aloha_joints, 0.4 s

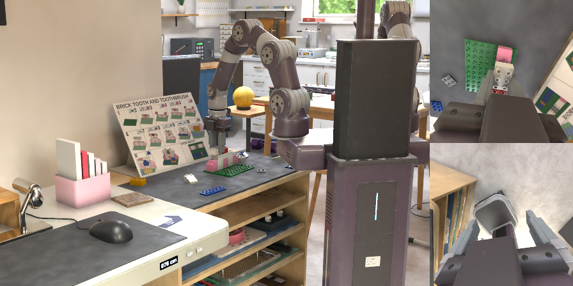R joints 10 0 32 123 0 25 9, 313 -232 856, -1 0 -100, -33 -95 0, 94. L joints 29 20 33 96 -1 31 106, 385 370 812, -1 1 -100, 73 68 0, 31. Torso joints 613. Base. Camera -1666 718 1319, 96 -16 -23, -16 -99 0
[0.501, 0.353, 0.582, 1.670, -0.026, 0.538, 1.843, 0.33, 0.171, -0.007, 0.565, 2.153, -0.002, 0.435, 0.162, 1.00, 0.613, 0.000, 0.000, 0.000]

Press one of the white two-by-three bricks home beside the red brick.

[0.500, 0.379, 0.596, 1.659, -0.024, 0.508, 1.843, 0.22, 0.169, -0.006, 0.564, 2.151, -0.003, 0.437, 0.165, 1.00, 0.613, 0.000, 0.000, 0.000]
